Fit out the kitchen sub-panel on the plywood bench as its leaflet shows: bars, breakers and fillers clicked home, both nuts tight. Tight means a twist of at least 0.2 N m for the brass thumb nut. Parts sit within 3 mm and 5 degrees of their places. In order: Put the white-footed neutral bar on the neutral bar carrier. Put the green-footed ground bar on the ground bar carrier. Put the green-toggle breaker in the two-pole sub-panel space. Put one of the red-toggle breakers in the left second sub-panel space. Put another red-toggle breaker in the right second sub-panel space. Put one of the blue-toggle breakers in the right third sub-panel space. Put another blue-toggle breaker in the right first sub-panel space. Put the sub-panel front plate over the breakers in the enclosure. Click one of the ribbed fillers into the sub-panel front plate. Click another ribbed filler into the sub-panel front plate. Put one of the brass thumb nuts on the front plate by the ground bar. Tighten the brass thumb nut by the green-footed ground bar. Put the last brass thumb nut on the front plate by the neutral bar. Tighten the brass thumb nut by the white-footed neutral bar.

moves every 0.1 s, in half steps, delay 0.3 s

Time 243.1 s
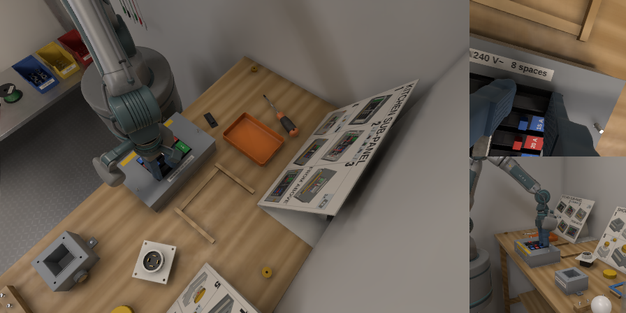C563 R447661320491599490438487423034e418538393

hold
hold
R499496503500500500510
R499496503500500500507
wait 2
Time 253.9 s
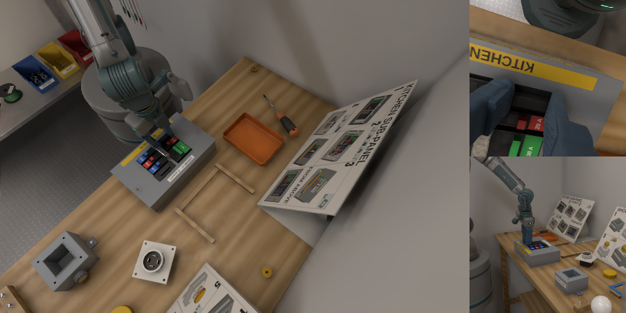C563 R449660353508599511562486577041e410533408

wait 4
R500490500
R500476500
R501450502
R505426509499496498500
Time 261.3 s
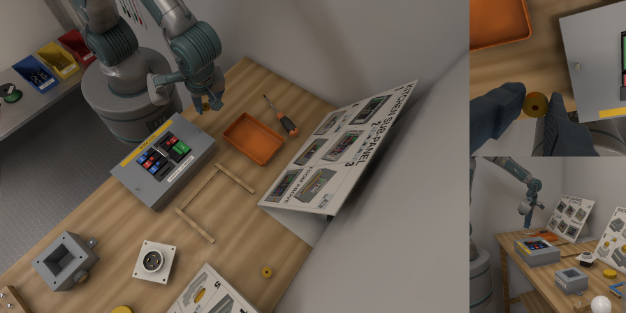C563 R473648362489598519409498459024e421535404

R496522497
R498510501
hold
hold
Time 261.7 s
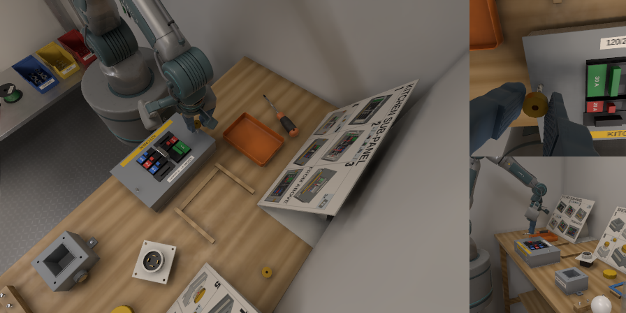C563 R469654355487598517413496452024e424537401

hold
R498500501
R497504502
R497508504
R497510504
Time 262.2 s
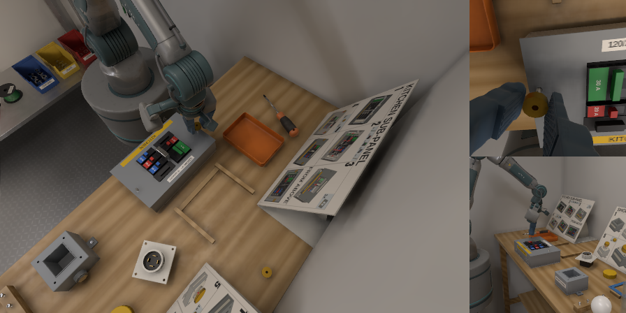C563 R469656355487598516413496452024e424537400

R498510501
R498510501
R498508501
R499508503
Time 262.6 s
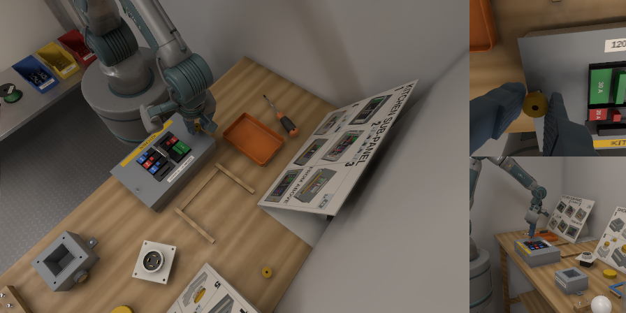C563 R469658355487598517413496452024e425537400

R499510503
R501510502
R498498501
hold
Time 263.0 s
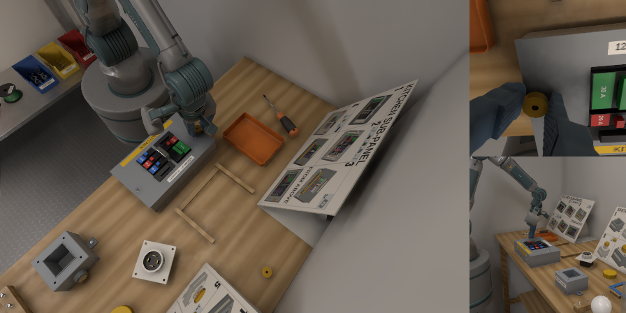C563 R469660355487598516413496452024e426538399

hold
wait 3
R497498504502528499500
R498498508500558500500
R499498510500588500500
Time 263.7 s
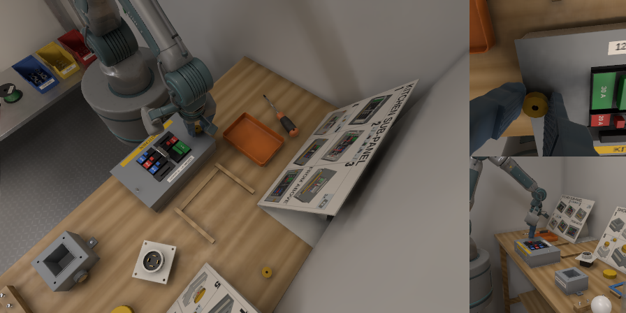C563 R469660355487598517413496452024e426538399

R500498512500606500500
R501498513500616500500
R504498511500618500500
R506498510500618500500
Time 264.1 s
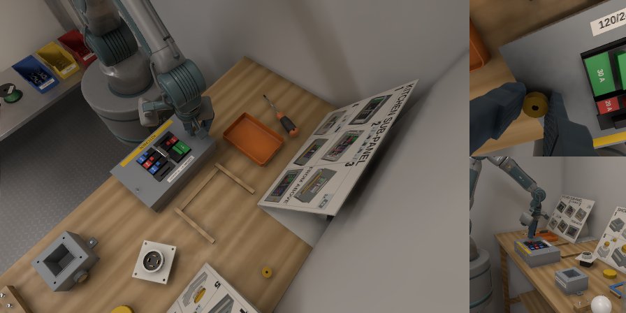C563 R468660356494598520401496487024e423537399

R508498510500618500500
R508498507500618500500
R510498506500618500500
R511498503502612499500
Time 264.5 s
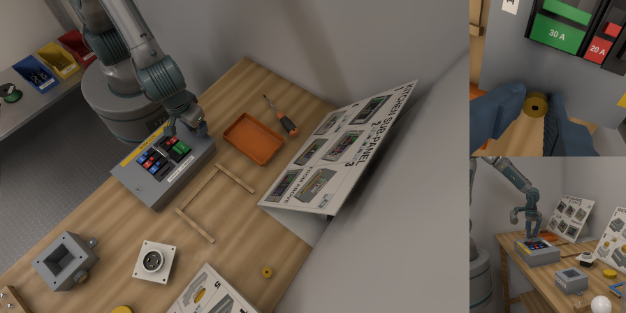C563 R469660359511598518425496566024e417535404

R510498501502606499500
R508498498500600500500
R508498498500596500500
R505498497501592497500
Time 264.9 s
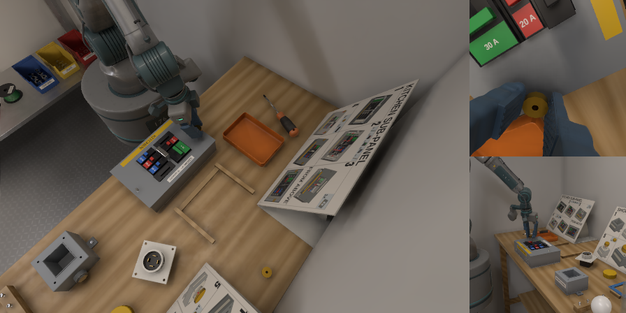C563 R472660360519598503501496600024e413533411

R504498495501592497500
R504498495499592498500
R502498495500592500500
R502498495502596499500
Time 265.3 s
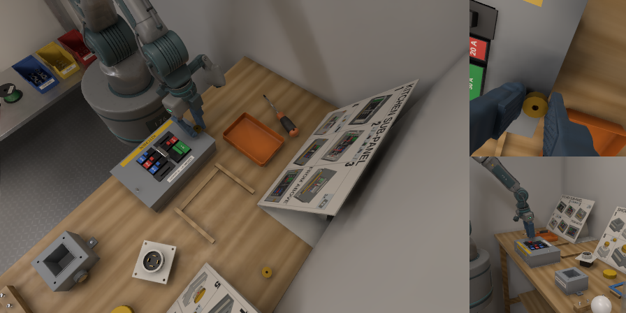C563 R474660359516598490566497575024e412533414

R501498493501600497500
R498498492499608498500
R495498491500616500500
R493498492500620500500
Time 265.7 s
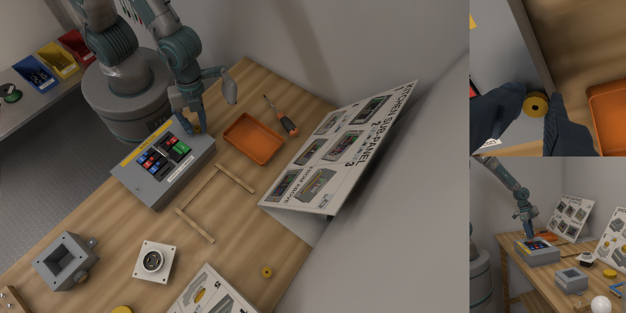C563 R475660357504598481600498508024e417533412

R492498493498620501500
R489498497498620501500
R487498498498620501500
R487498501500620500500
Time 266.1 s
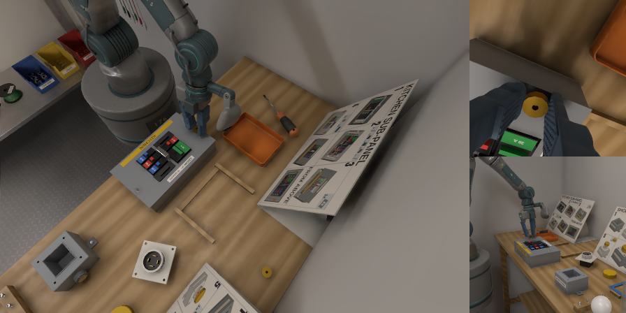C563 R474660355490598483580498440024e422535409

R488500502500614500500
R491498505498594501500
R493500504499570503510
R497500504501538502509
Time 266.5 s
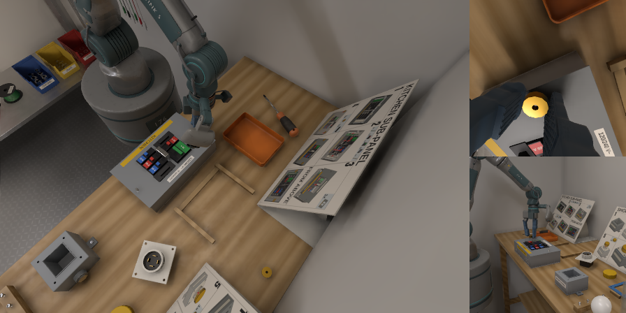C563 R471660354480598497505498400024e427537403

R499500503500514500500
hold
hold
hold
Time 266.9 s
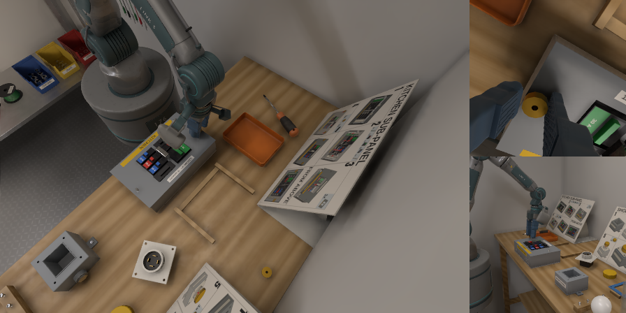C563 R470660354480598508454497411033e428538400

R500496500500480500500
R501496497500456500500
R507496496498424497500
R511498499497398495500
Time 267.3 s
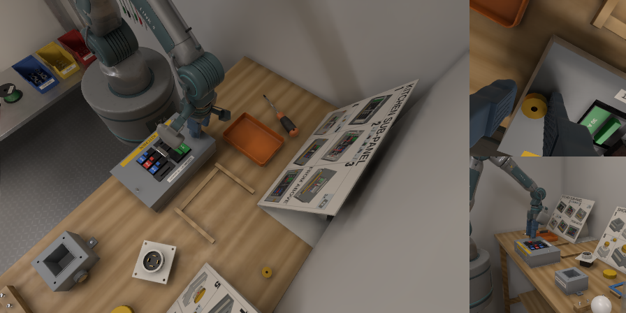C563 R470660354480598506457497410033e428538400

R514496504497386495500
R515498506500384496500
R513498507502384495500
R510498510502384495500
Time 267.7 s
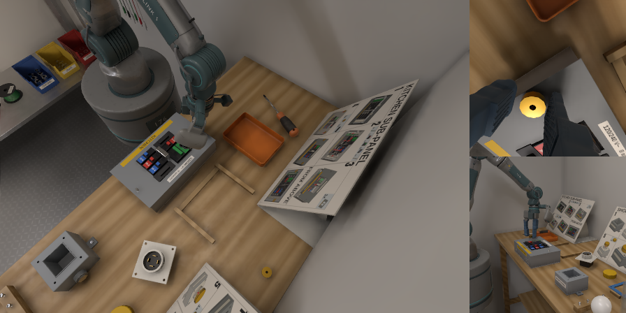C563 R472660353483598493523497403033e426536404

R507496512503384494500
R506498515504384495500
R503498514504388495500
R502498515503392498500
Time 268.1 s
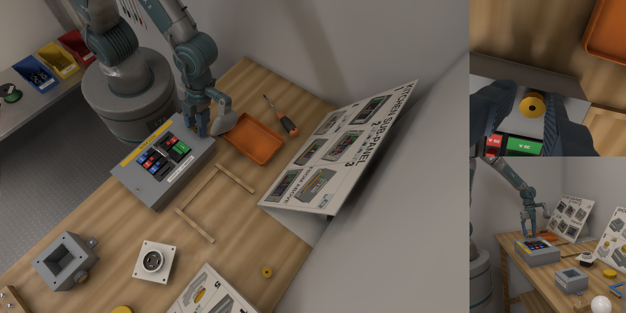C563 R475660355497599485588496453033e420534409

R494498515503394498500
R494498515506394499500
R492498514505394502500
R489498513505390502500
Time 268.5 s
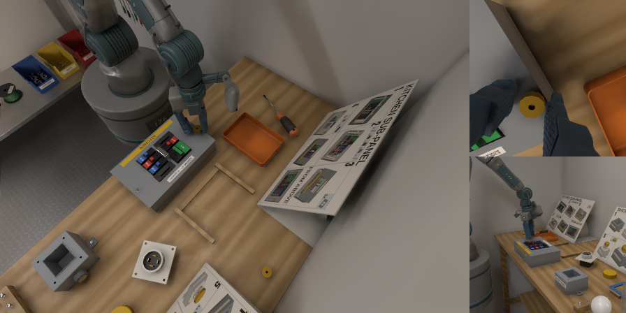C563 R475660358509599491595494530033e416533411

R487500510504388503500
R485500506504386503500
R484500504502384503500
R483498503503384505500
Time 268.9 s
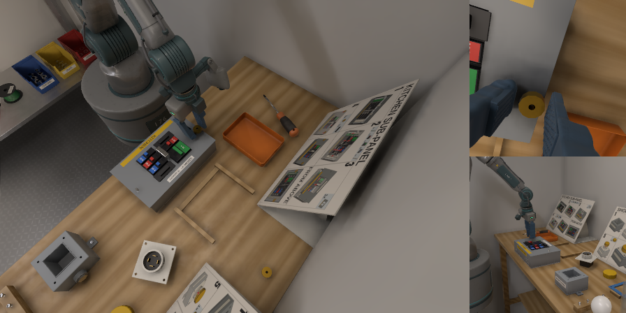C563 R473660360511599503545493589033e416534409

R484498500501384506500
R484498495500382504500
R484498493499382503500
R486498492497384504500
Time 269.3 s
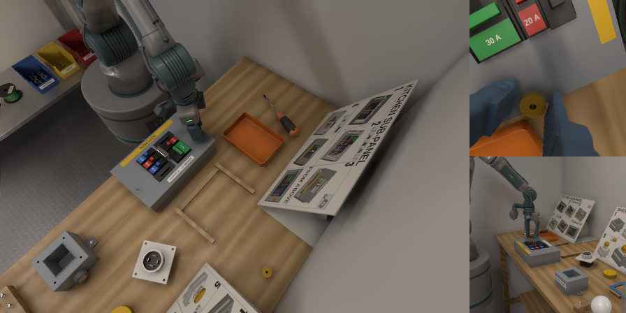C563 R471660361503599510474491596033e418534407

R491500489496384505500
R495500487495384503500
R498498488495396503500
R501498490497416502500
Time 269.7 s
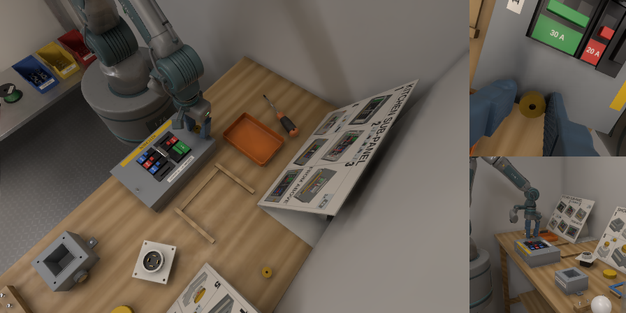C563 R468661358492599507406490534033e421535405

R504498495498446501467
R503500498497476499500
hold
R501498502
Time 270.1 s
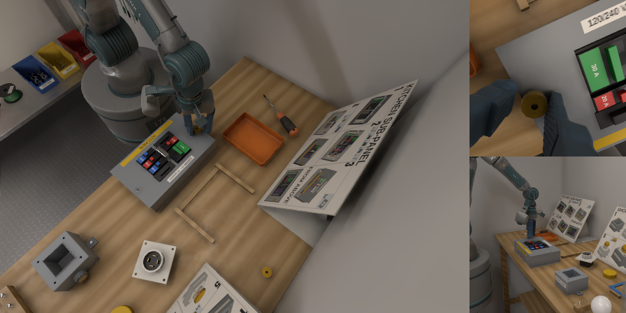C563 R468661356489599499404489473033e421535406

hold
hold
hold
hold
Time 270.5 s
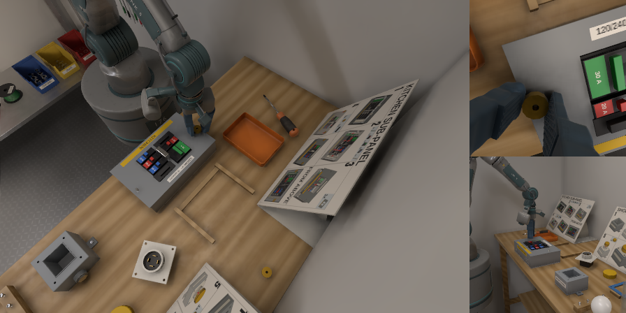C563 R468661356489599497405489471025e421535406

R500498504500526500500
R499498507500554500500
R500498512500582500500
R502498512500602500500
R505498513500614500500
R507498512500614500500
